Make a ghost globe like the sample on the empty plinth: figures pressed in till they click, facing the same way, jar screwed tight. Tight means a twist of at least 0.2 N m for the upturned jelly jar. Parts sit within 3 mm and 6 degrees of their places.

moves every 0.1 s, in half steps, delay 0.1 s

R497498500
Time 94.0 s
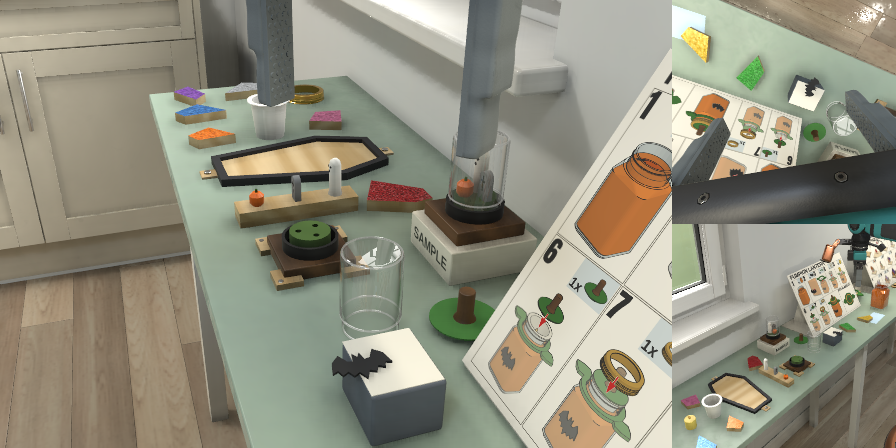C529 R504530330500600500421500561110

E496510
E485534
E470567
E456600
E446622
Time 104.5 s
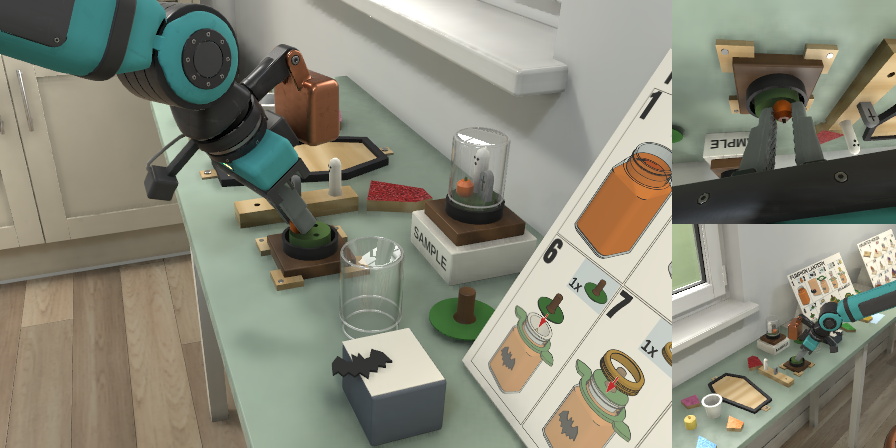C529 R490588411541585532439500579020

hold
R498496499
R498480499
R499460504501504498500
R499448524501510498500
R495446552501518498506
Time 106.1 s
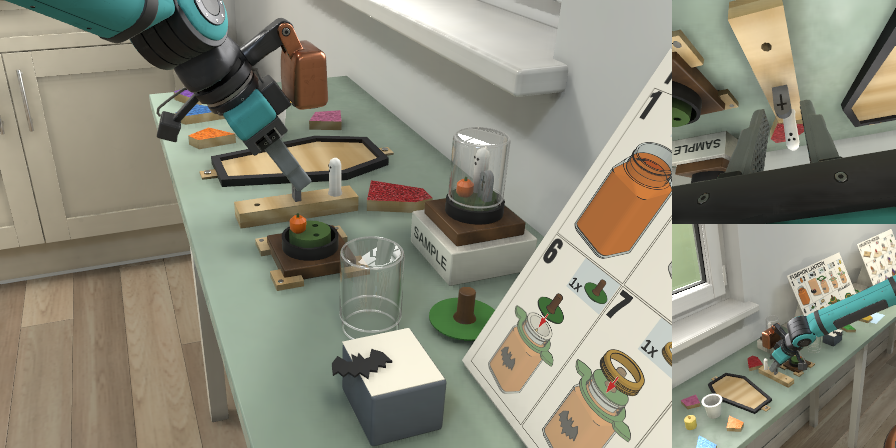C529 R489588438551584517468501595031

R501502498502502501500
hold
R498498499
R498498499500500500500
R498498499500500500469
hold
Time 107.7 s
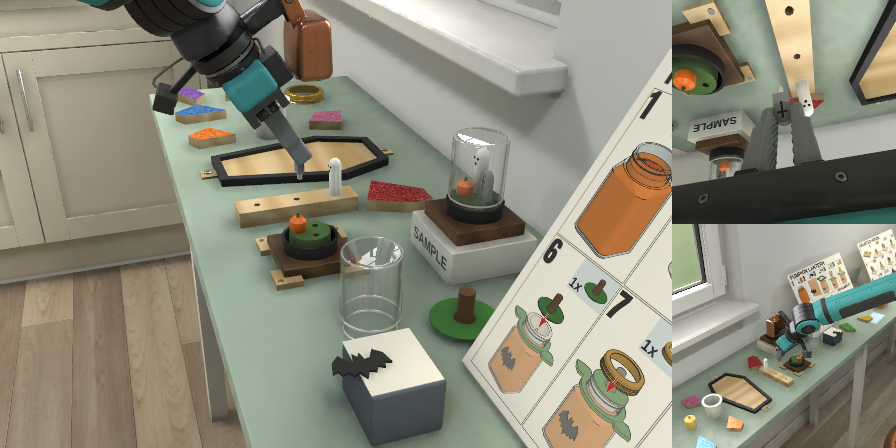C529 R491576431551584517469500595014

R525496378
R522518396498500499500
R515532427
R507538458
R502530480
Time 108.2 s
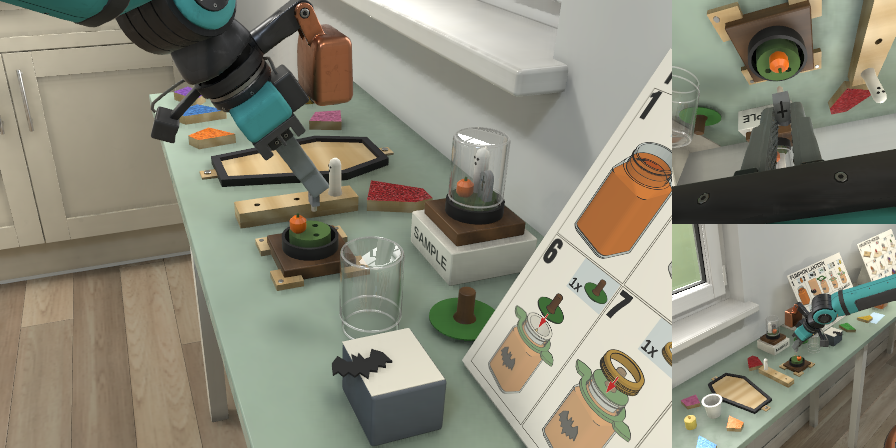C529 R495578410551584517469500595014

hold
R499506497
hold
hold
R498500499
R501506498
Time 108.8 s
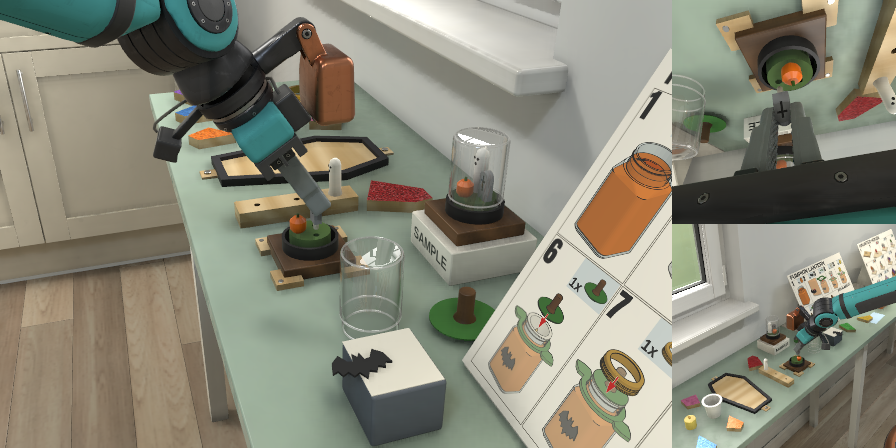C529 R496581409551584516469500595014

R501510498
R501512498
R498512499
R498512499
R498514499
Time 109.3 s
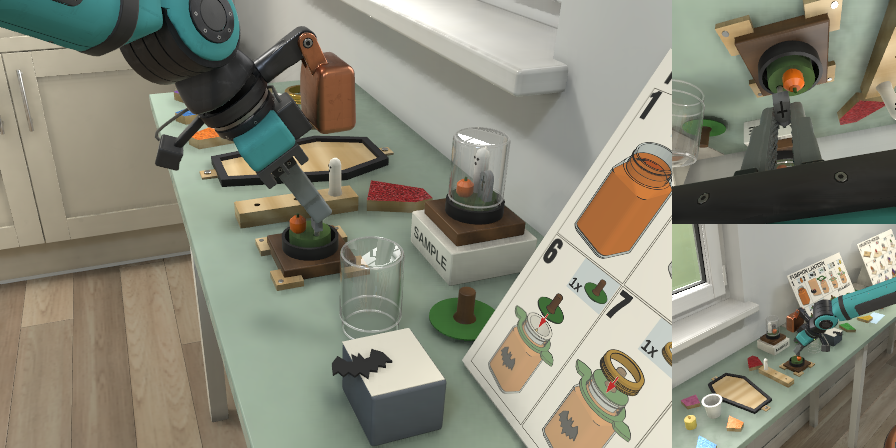C529 R496583409551585516469500595014

R498514499
R498512499
R498510499
hold
R500504500
R500500500
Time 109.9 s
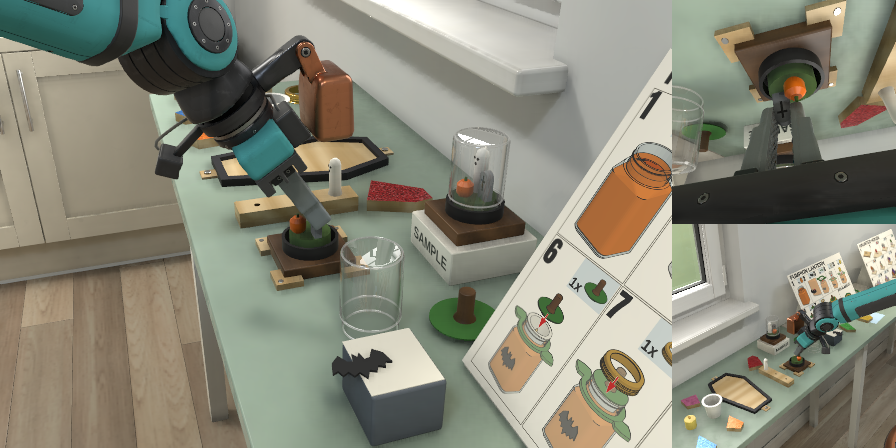C529 R496585408552584517469500595014

R500496500
R500492500
hold
hold
hold
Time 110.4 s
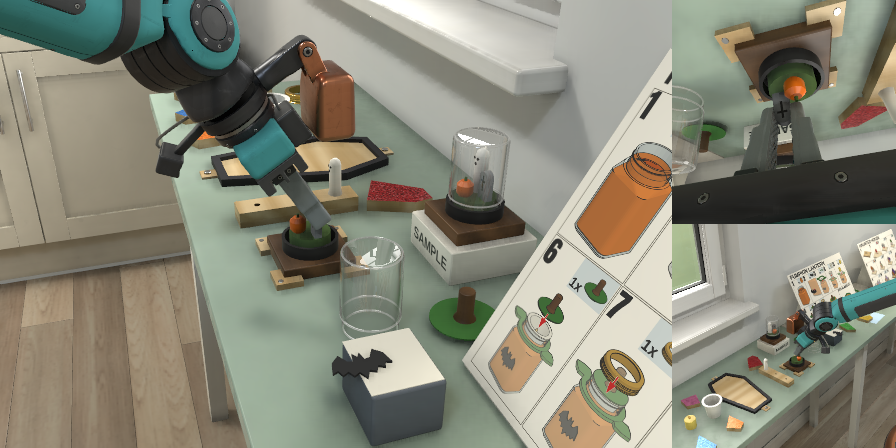C529 R496585409551585516469500595014

R498496499
R498498499502500501510
R498500499502500501508
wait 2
R501494498
R500476500500498500500
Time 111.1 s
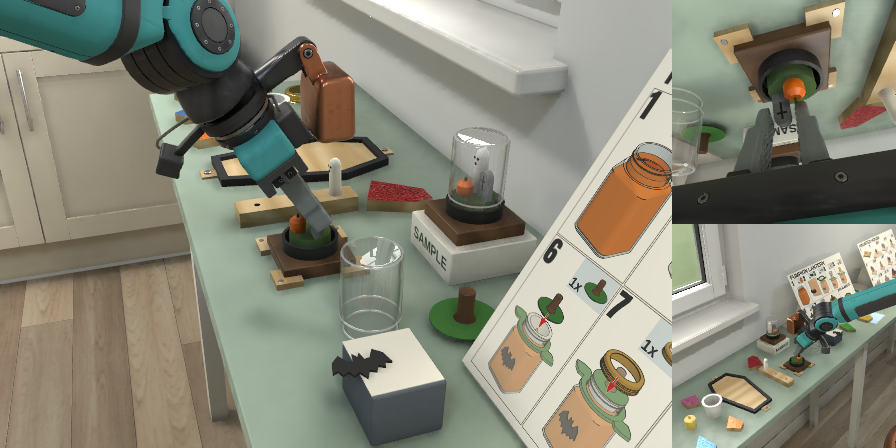C529 R496585409551585517469500595022

R500456506500494500500
R504444533501482498500
R508444564501468498509
R514458601501458498500
R518474622500454500500
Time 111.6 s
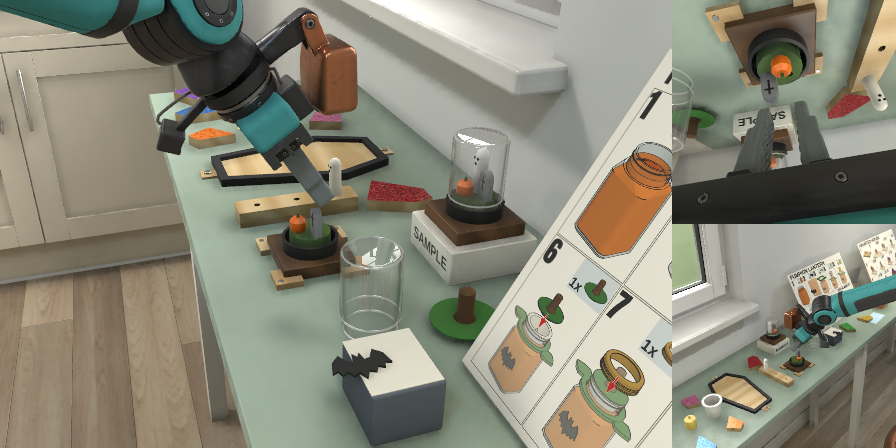C529 R496578413549584521462500592028

R519492634500452500500
R517504632503452499500
R511528606503450499500
R507546576503452500500
R503552542503460500500
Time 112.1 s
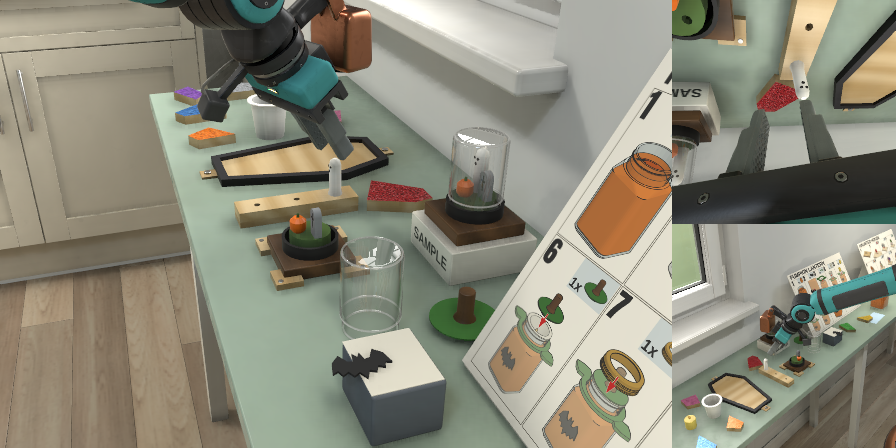C529 R500577437540584535434500575031

R500546520503470500500
R498530507501482499500
hold
R497504500
hold
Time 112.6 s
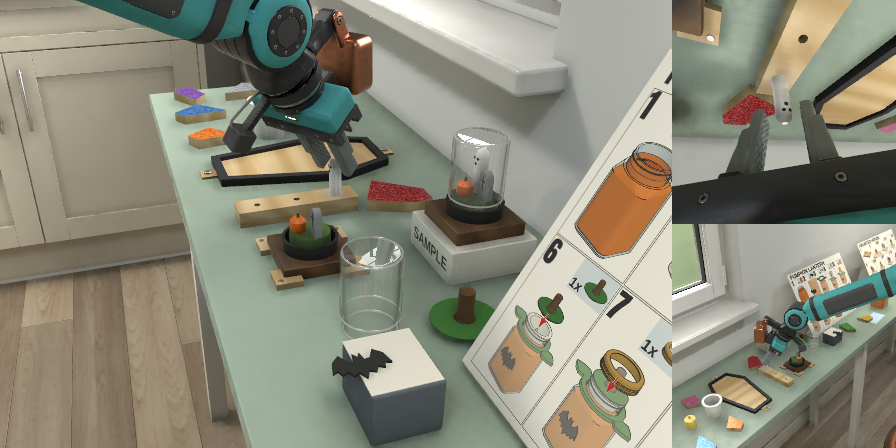C529 R500585443533584543420500560031

hold
hold
R499498498500500500469
hold
hold
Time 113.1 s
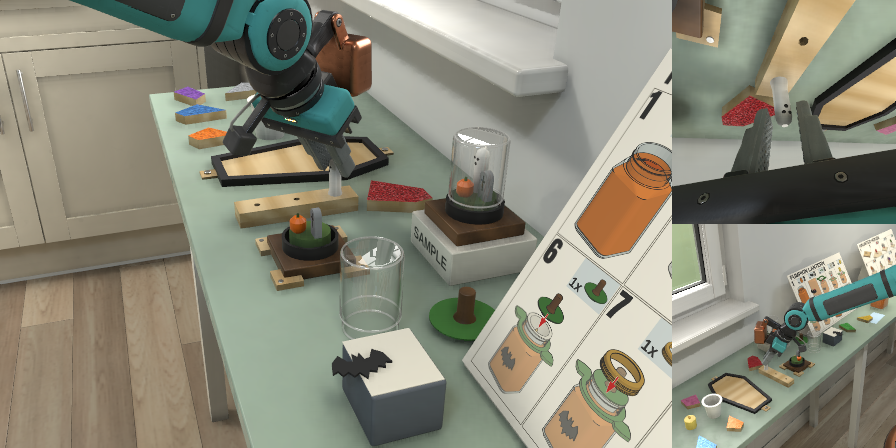C529 R500585443533584543420500560015

hold
R497490500
R497476500
R497456492
R496438481
R491434454
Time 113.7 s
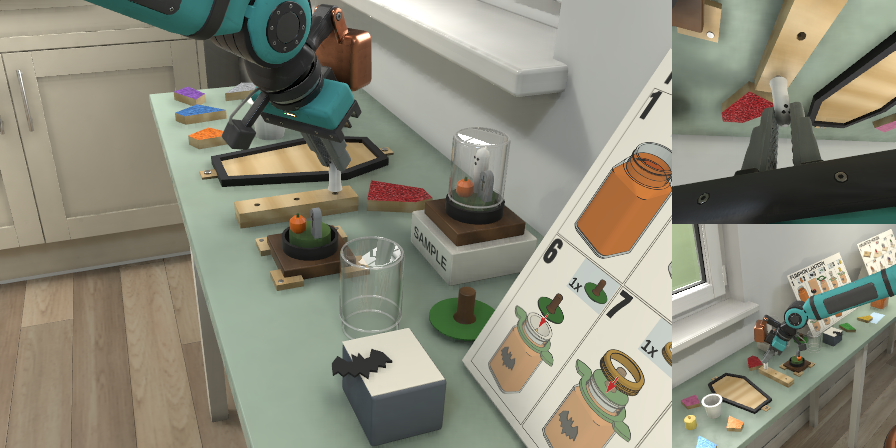C529 R500583443533584543420500560013

R485442424
R480458397
R477476382
R477494387
R481508402500500500500
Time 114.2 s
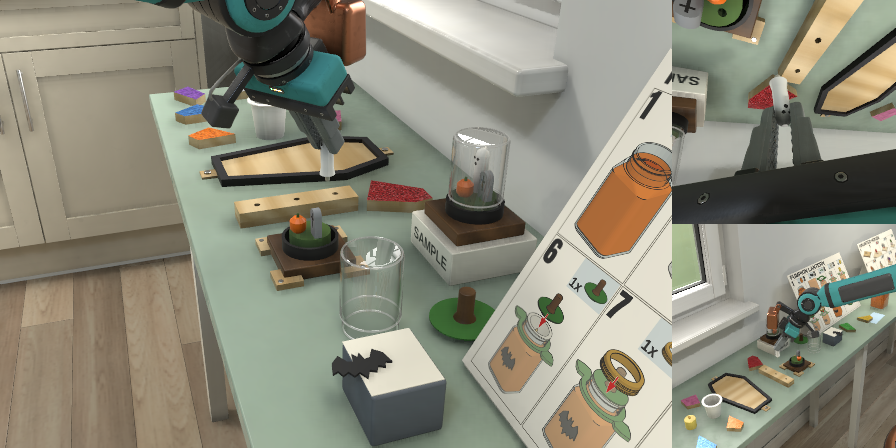C529 R497573428533584544420500560013

R486518428
R490526457
R494524479
hold
hold
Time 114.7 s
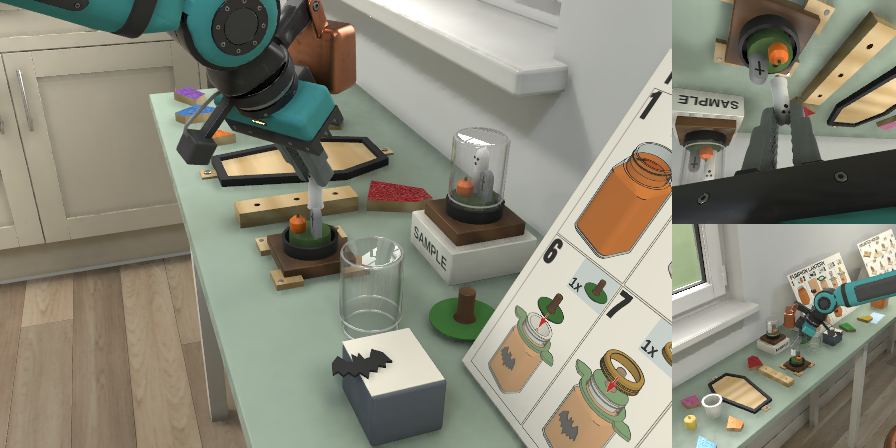C529 R495576415533584544420500560013

hold
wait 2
R497502500
R497506500
R497510500
R499512498
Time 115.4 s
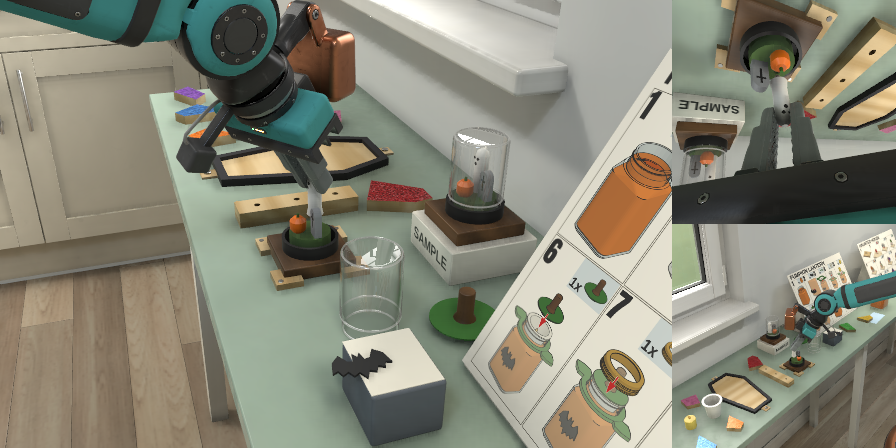C529 R495578414533584544420500560013

R499514498
R499514498
R499512498
R499512498
R499510498
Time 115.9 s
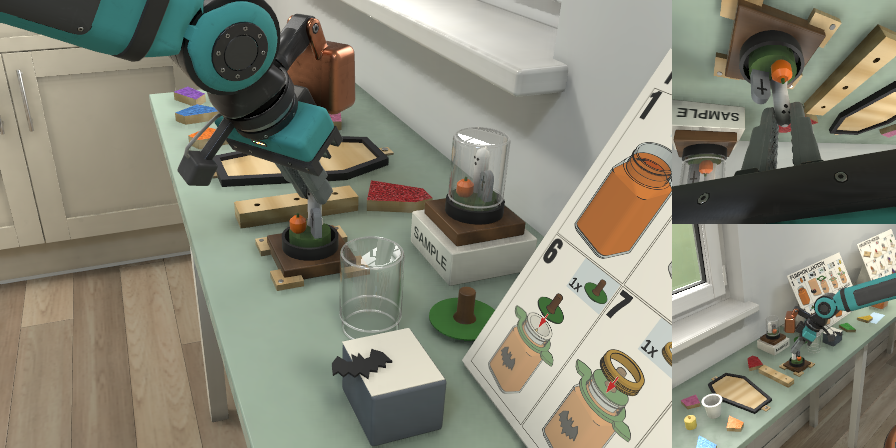C529 R495581414533584544420500560013

R499510498
R499506498
R499502498
R497498500
R497494500
R497492500
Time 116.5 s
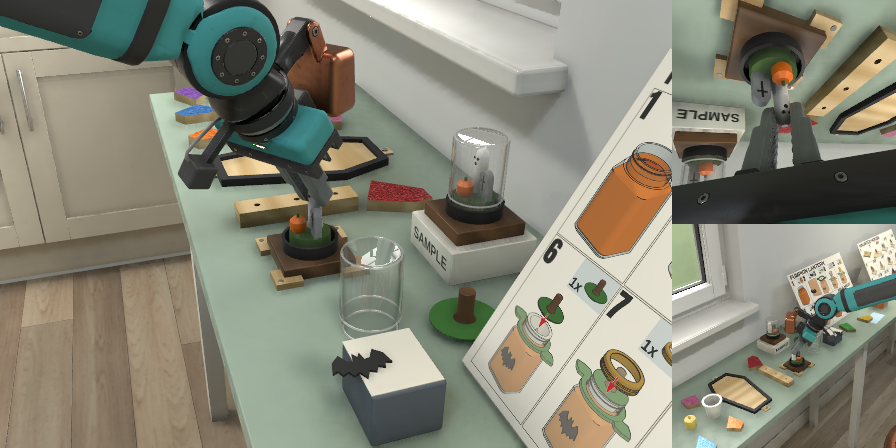C529 R495581414533584544420500560013

hold
hold
R499496498
R499498498500500500510
R499500498500500500509
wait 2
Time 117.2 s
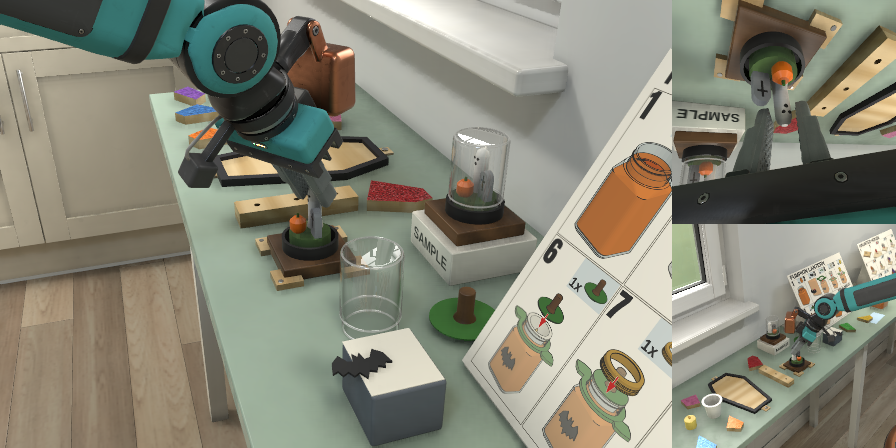C529 R495581414533584544420500560022

R497496500
R496478498497498500500
R498458494494494499500
R508444474482478499500
R518442447467462499540
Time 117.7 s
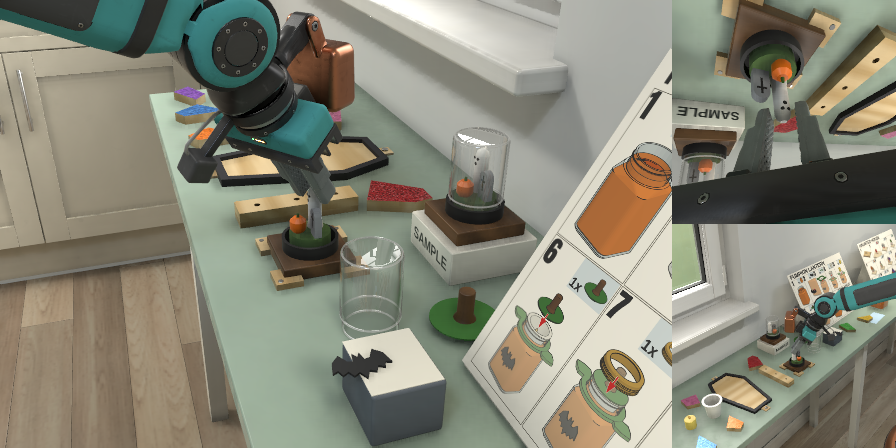C529 R494579414532584543419501559022

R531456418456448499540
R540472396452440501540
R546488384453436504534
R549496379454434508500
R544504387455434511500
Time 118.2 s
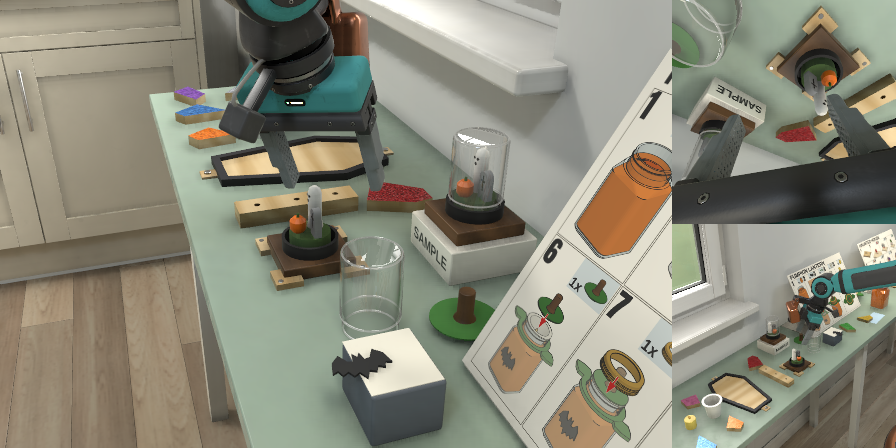C529 R500572399521594528405513528084

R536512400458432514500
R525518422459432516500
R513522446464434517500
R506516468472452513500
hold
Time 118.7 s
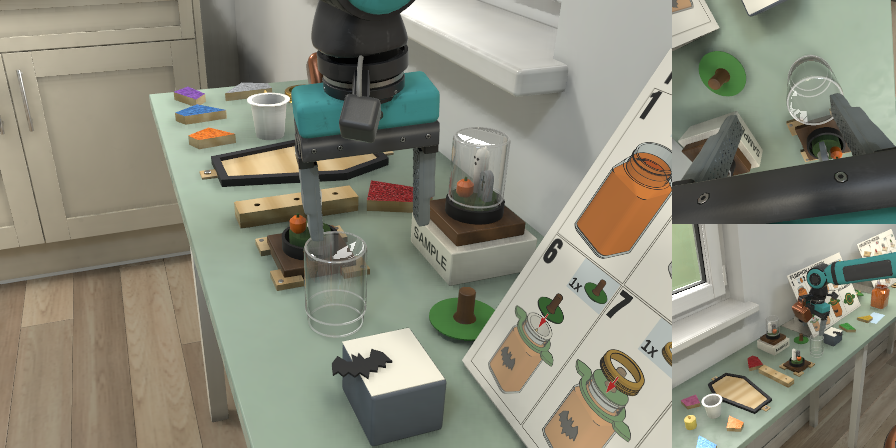C529 R508574381504600507402506479084

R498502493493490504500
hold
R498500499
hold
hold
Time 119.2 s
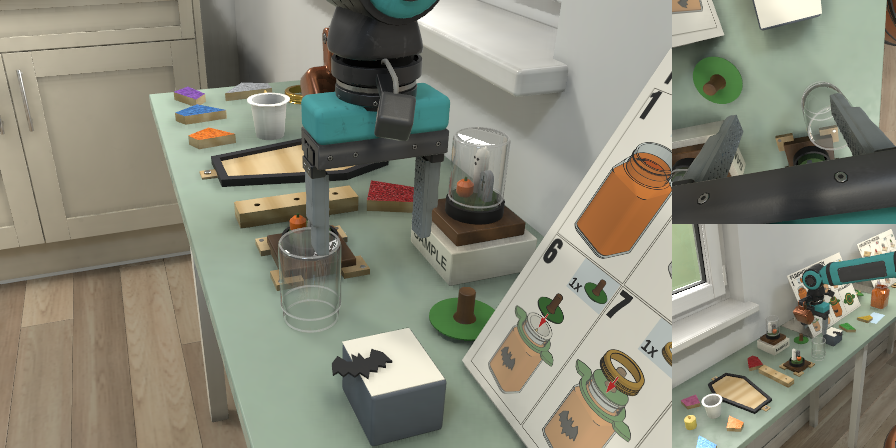C529 R508575379500600500405500468084

R497498501
hold
hold
R484498505500490500500
R471498509500480500500
R455498514500460500500
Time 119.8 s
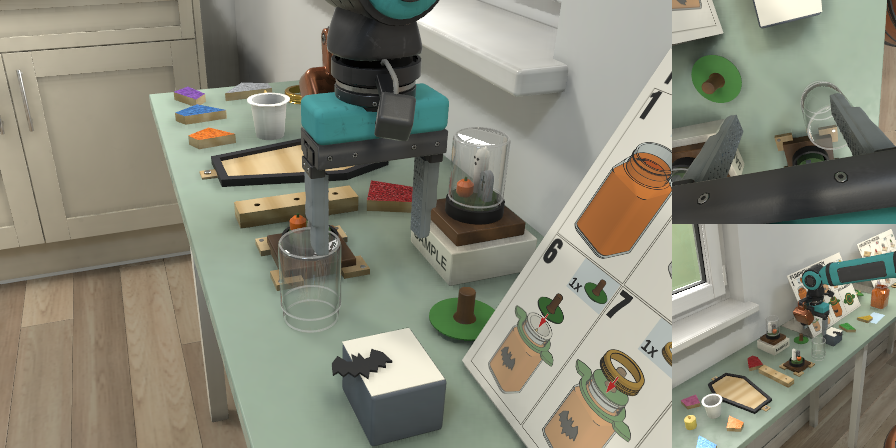C529 R507576380500600500406499466084

R446496518501446498500
R442496518503434499500
R443496517502430501500
R455498513500428500500
R465498510500430500500
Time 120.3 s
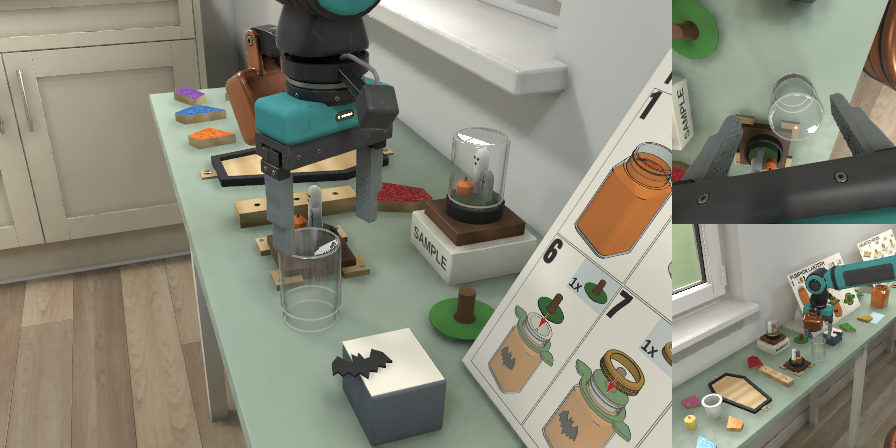C529 R497576383500600500427500432084

R479498507500450500500
R487498503500472500500
hold
hold
hold
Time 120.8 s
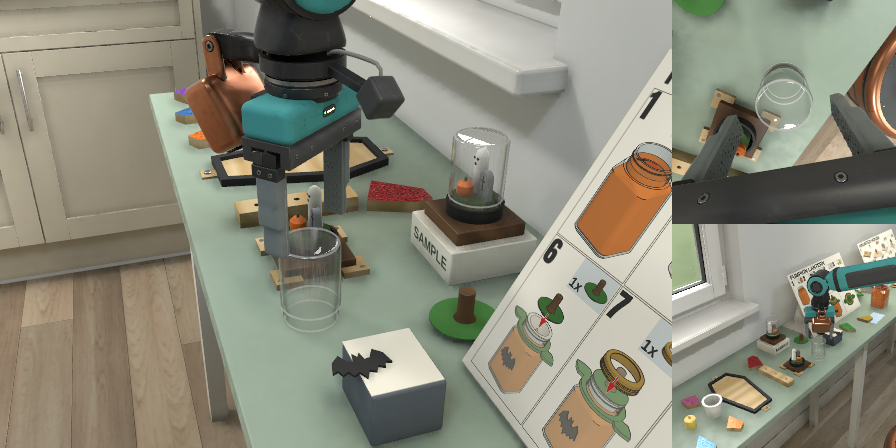C529 R493576384500600500448500415084

hold
R499500498
R499504498501500502500
R499508498
R499512498
R499512498
R499512498
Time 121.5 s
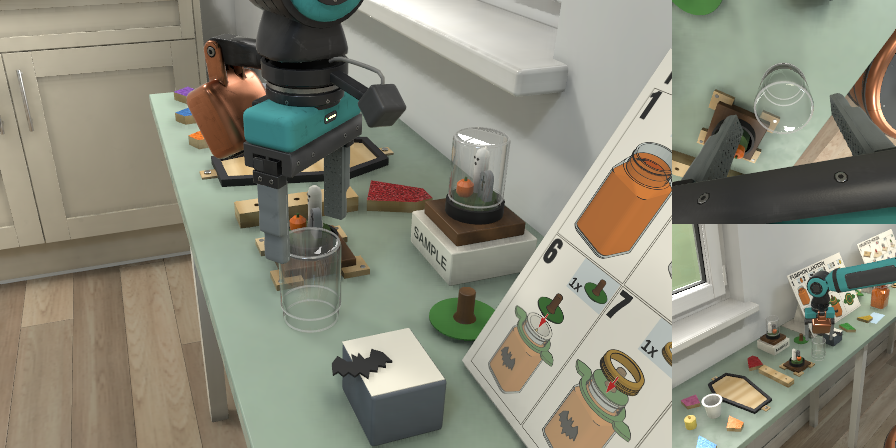C529 R494577384500600500448500415084

R500512500
R500514500
R499514498
R499514498
R499512498
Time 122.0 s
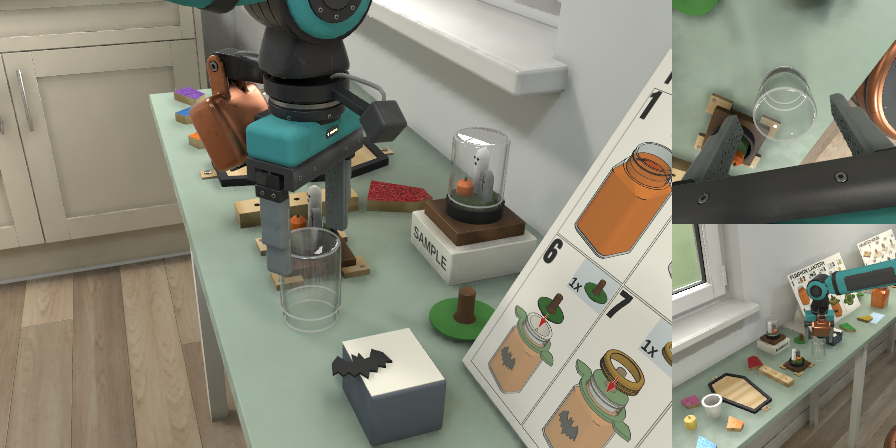C529 R494580384500600500448500415084

R499512498
R499512498
R499512498
R499510498
hold
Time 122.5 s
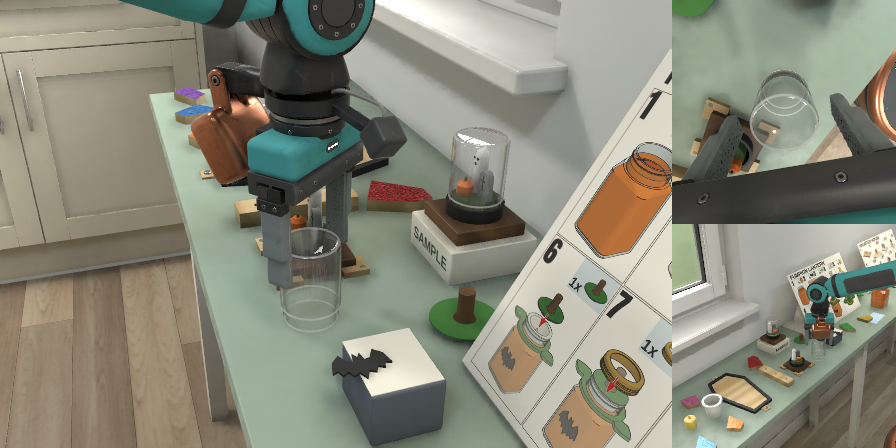C529 R494583384499600500448500415084

hold
R497498499
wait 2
R497498499500500500460
R497498499500500500460
R498498501500500500460
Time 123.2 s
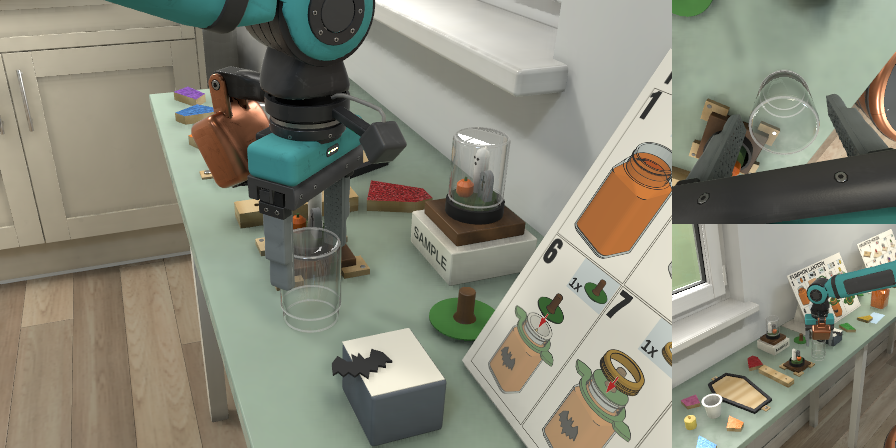C529 R494584384500600500448500415067

R498498501500500500460
R500498500500500500490
R499498498500500500490
R499484498499498498490
R499462498499494498500
R498430501499490498500
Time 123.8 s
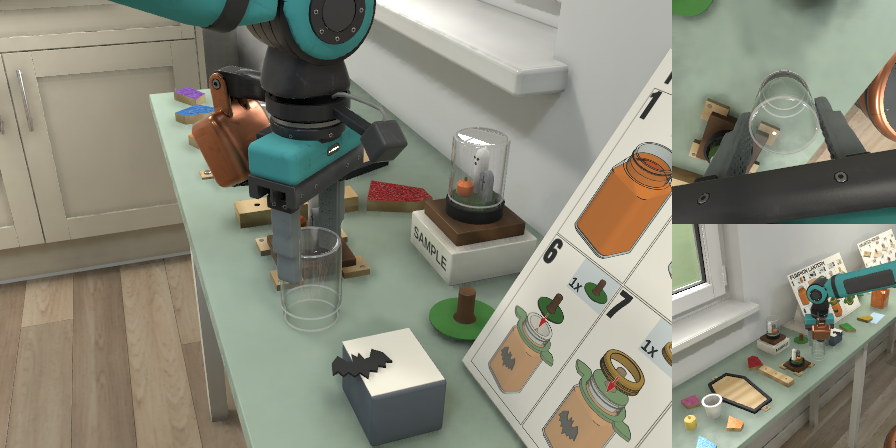C529 R494583384500600500448500414057

R499400505499484498500
R496382521497480499500
R495374544496478497500
R493394578496478497500
R491426608496478497500
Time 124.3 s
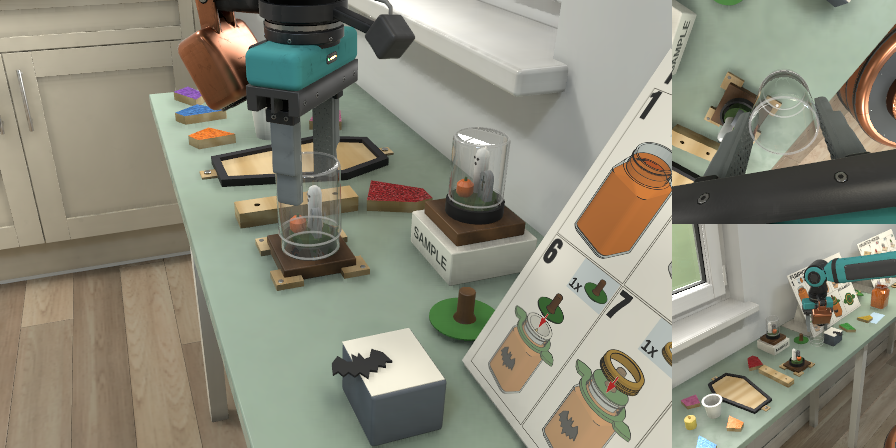C529 R494563388501600499459499409057

R492464621497478499500
R491492618497478499500
R491512593497480499500
R494524557497480499500
R495526526
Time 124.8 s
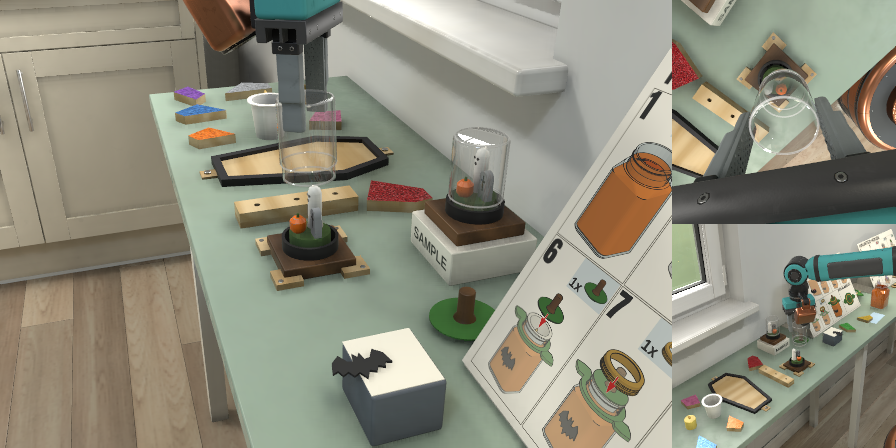C529 R492558409502600496472497404057

R498516507500490500500
hold
hold
hold
hold
R498514500
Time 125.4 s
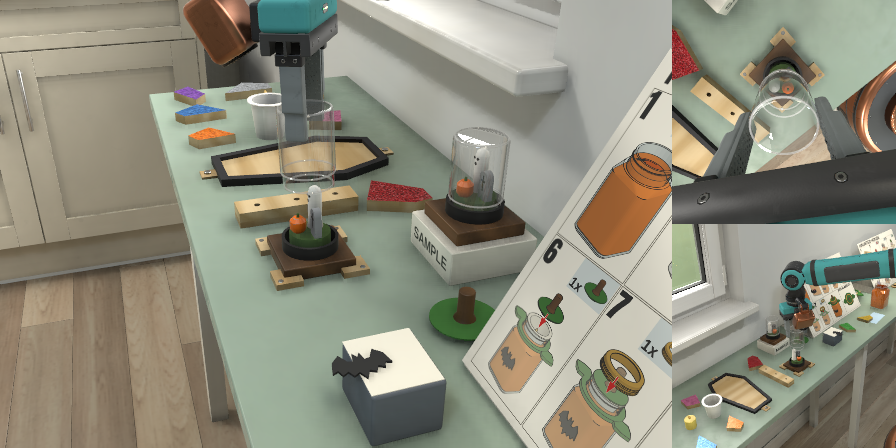C529 R492561411503600496478497403057

R498530500502500498500
R498546500
R500554498
R500554498
R500550498
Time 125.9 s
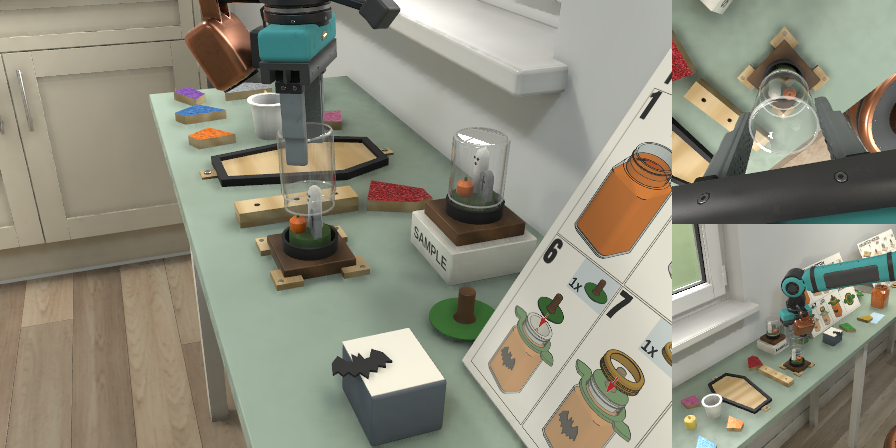C529 R492569412504600496478497402057

R498540498
R498532498
R496520501
R497512503
R498508500505500505500
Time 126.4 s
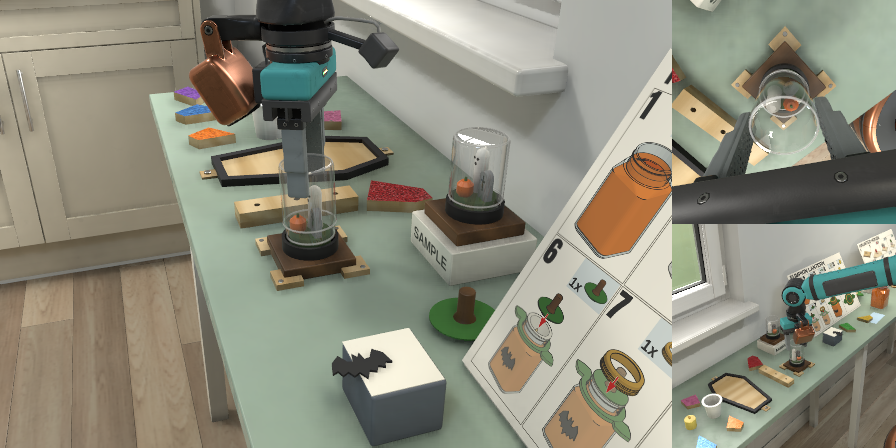C529 R492577412504600496478497402057

R501508496508500508500
hold
hold
hold
R498508500500500502500
hold
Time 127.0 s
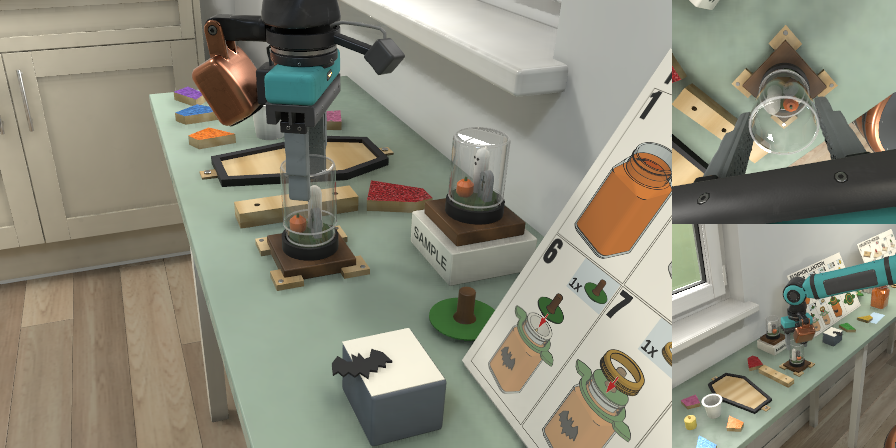C529 R493577411501600500478500402057

hold
R495504497504500499500
R493500495507500494500
R492500494
R492502494
R497504497499500504500
R500502500495500507500
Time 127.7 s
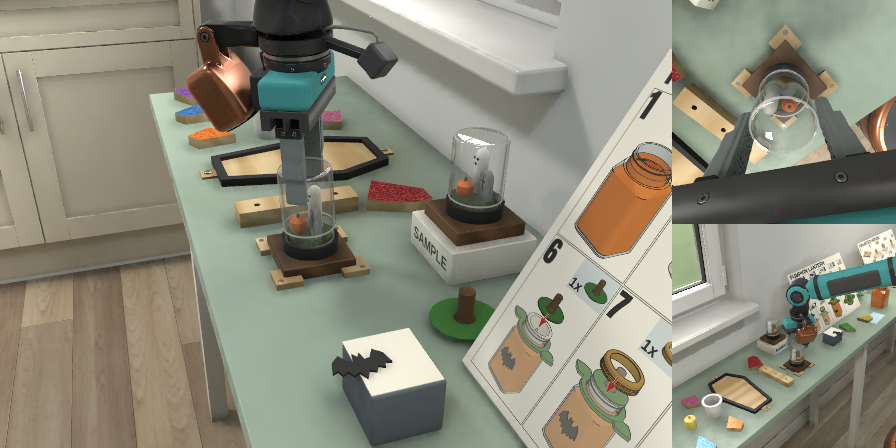C529 R492577411504600503478503402057

hold
R500502500495500505500
hold
hold
hold
R498502498498544502500
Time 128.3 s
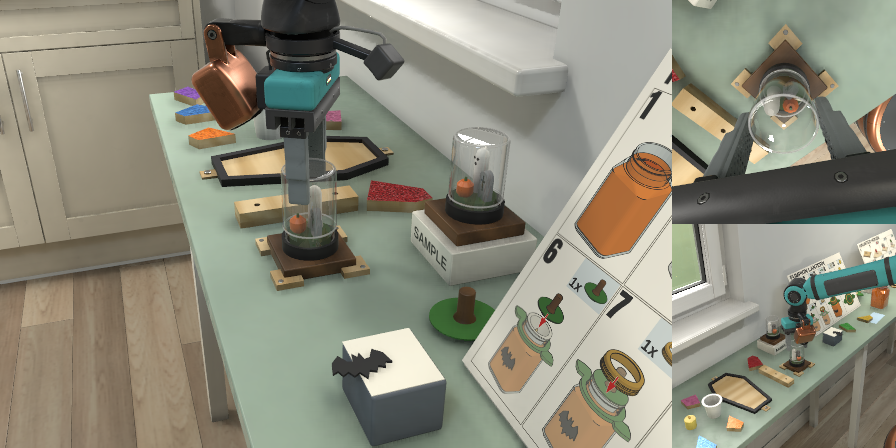C529 R493578411501600501478501402057

R498502498498588502500
R498502499499624502500
R497502499499636503500
R497502499499640503500
R497502497501642504500
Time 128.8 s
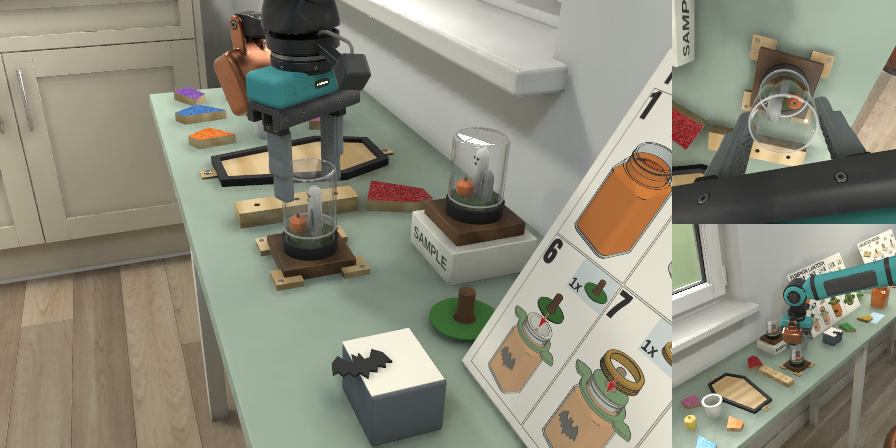C529 R493578411501600500424501435057

R497502498502642504500
R496502498501642503500
R497502497502642502500
R496502498502642502500
R495502497502642502500
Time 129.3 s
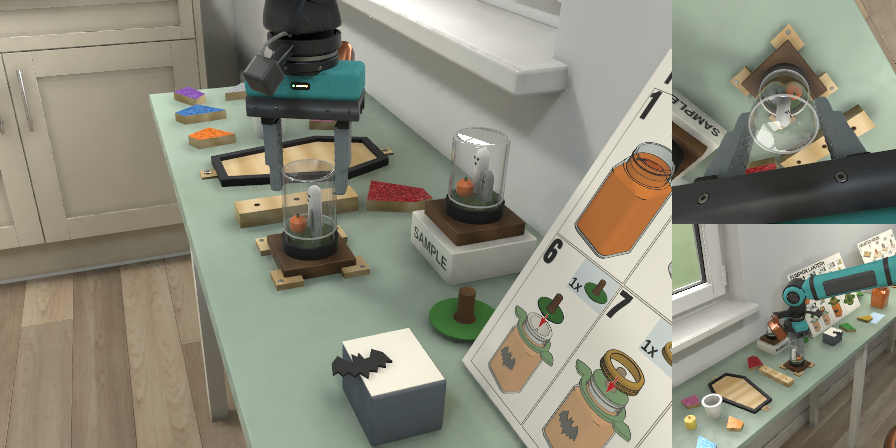C529 R493578411501600499404501526057

R495502498503642501500
R494502499503642501500
R493502498503642500500
R494502498503642500500
R494502499502642501500
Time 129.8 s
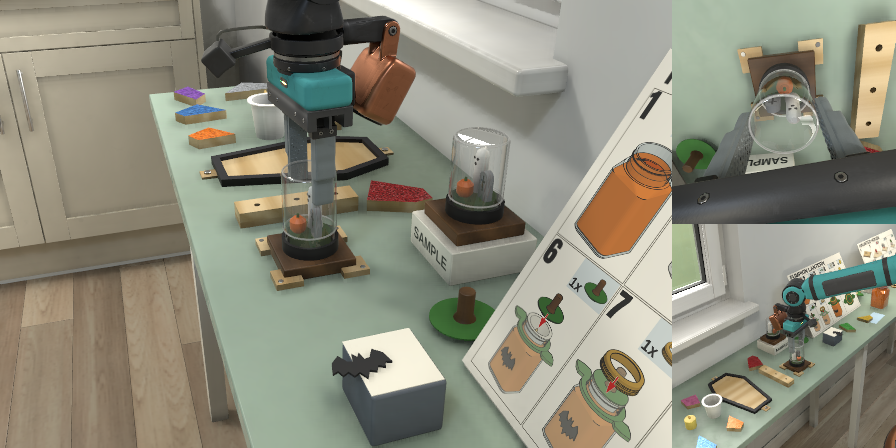C529 R493578411500600499468501595057

R494502499502644500500
R494502500502644500500
R494502501502642500500
R494502502502642499500
R494502501502642499500
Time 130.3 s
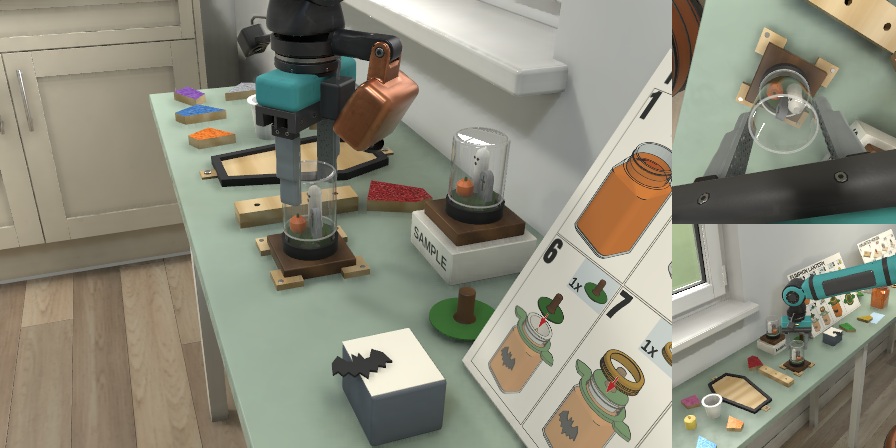C529 R493578411499600499561501579057

R496502501501642499500
R496502502501642498500
R495502502501642498500
R495502503500642498500
R496502502500636498500
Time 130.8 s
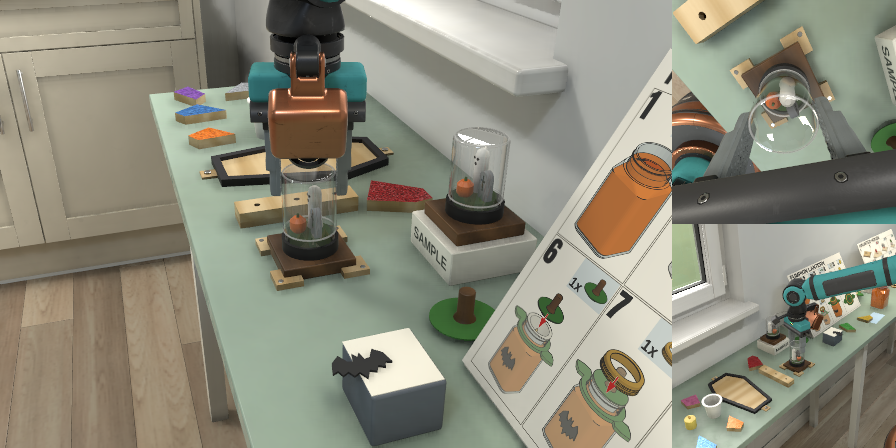C529 R493578411499600500600501494057

R496502503500600498500
hold
hold
hold
hold
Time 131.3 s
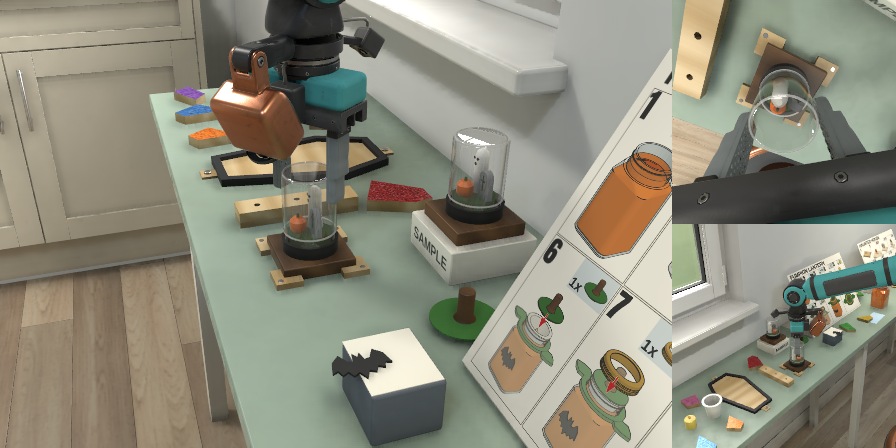C529 R493579411499600501583501445057

hold
R497500499
R499498498499500498513
hold
hold
hold
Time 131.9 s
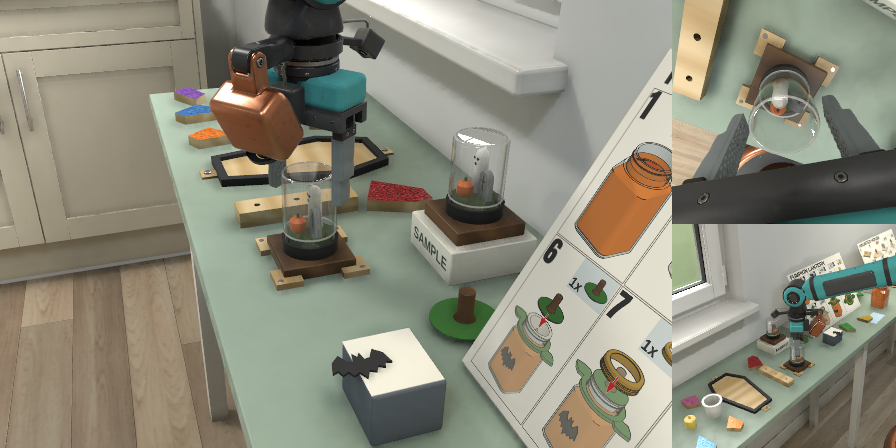C529 R493579411499600500583501444070

R499496498500494500500
R499496498500456500500
R499498498500412500500
R497498499502378499500
R497498499502362499500
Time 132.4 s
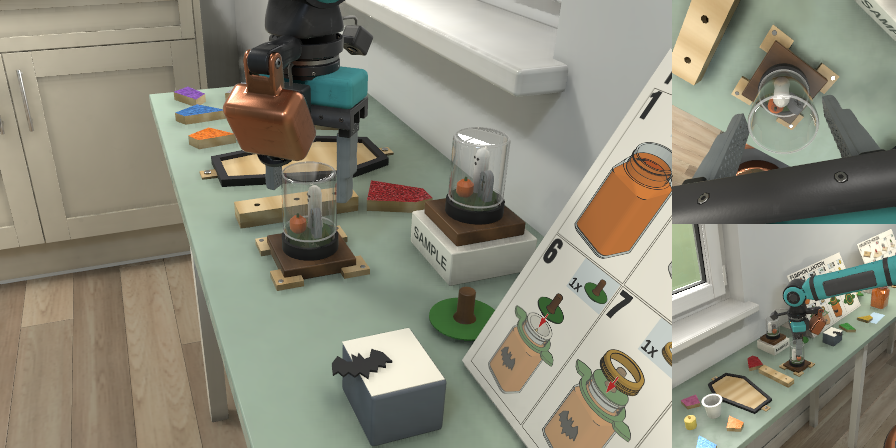C529 R493579411500600500595500469070

R498496498502358500500
R498496498500356498500
R498496500500354498500
R498498499501354498500
R498498499501354498500
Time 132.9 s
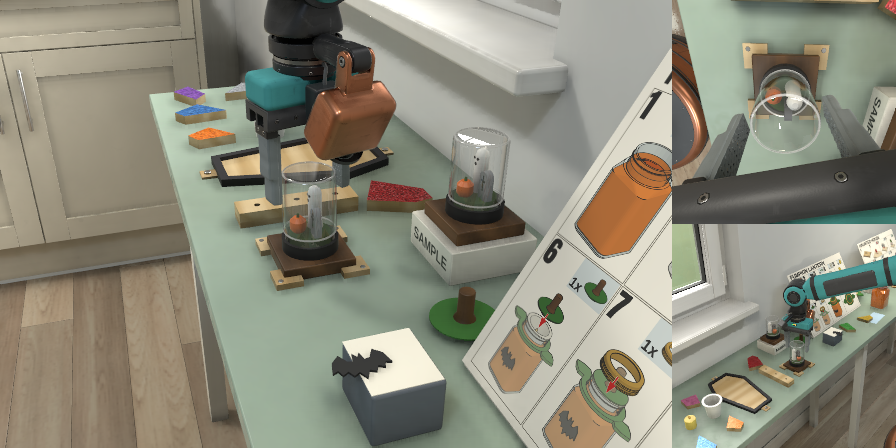C529 R493578411500600500578500562070

R499498499500356500500
R499498498500356500500
R497498499500356500500
R498498498502354500500
R498498498502354498500
